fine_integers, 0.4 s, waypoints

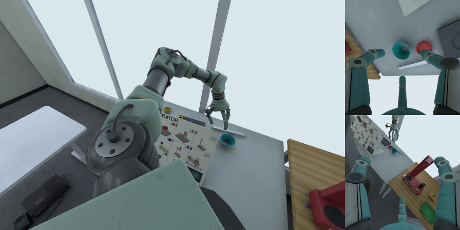R 361 -295 438, 39 82 -42, 89 -46 -5, 142, tips 0 -82 147, 71 41 147, -71 41 147. L 532 403 139, 10 -35 -93, -62 70 -34, 87, tips 0 52 147, 45 -25 147, -45 -26 147. Base. Head 63 44. Camera 62 73 687, 32 64 -70, 89 -45 0
36104,-29484,43796,-19291,-11345,-11883,14210,0,-8181,14668,7069,4080,14674,-7069,4079,14675,53188,40252,13901,10489,-28791,5830,8697,0,5172,14702,4453,-2548,14689,-4462,-2559,14670,0,0,0,11027,7688

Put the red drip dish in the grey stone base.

36113,-29525,43810,-19283,-11346,-11895,14210,0,-8180,14669,7068,4079,14675,-7068,4079,14675,54254,43479,4376,4581,-31094,574,8690,0,5154,14703,4489,-2557,14690,-4489,-2556,14690,-2,-5,0,11020,7688
